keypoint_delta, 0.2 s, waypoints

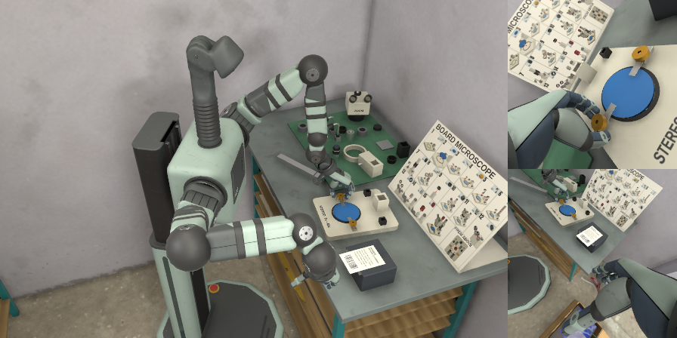R 101 955 718, -46 88 15, 83 36 44, 81, tips 13 -10 103, 18 89 104, 3 90 105, -11 90 102. L 263 1166 1242, -2 100 0, -100 -2 5, 31, tips 13 -18 104, 20 -61 105, 6 -61 105, -9 -33 55. Base. Camera 1209, -2 64 77, 100 4 0

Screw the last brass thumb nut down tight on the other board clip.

R500501499t500500500i500500500m500500500r500500500 L501500498506500488494500515t500501500i500499500m500500500r500500500 B500500500
